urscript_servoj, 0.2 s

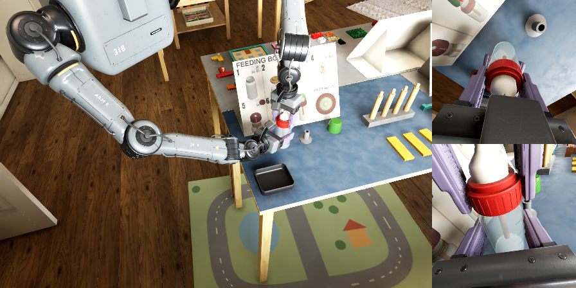R joints 42 -5 -93 49 -3 21 -138, 428 288 827, 9 96 -26, 100 -10 0, 59. L joints 93 49 -123 107 -60 -7 -125, 427 285 885, 0 1 -100, 100 -2 0, 58. Torso joints 557. Base. Camera 815 -419 1592, -52 47 -72, 74 67 -9
servoj([0.7343, -0.0868, -1.6284, 0.8577, -0.0519, 0.3698, -2.4099]) # right
rq_move(94) # right
servoj([1.6224, 0.8479, -2.1417, 1.8641, -1.0536, -0.1197, -2.1869]) # left
rq_move(98) # left
set_torso([0.557])
set_base([0.000, 0.000, 0.0000])

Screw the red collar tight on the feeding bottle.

servoj([0.7413, -0.0931, -1.6320, 0.8450, -0.0630, 0.3891, -2.4071]) # right
rq_move(115) # right
servoj([1.6377, 0.8454, -2.1684, 1.8685, -1.0290, -0.1103, -2.4461]) # left
rq_move(128) # left
set_base([0.000, 0.000, 0.0004])
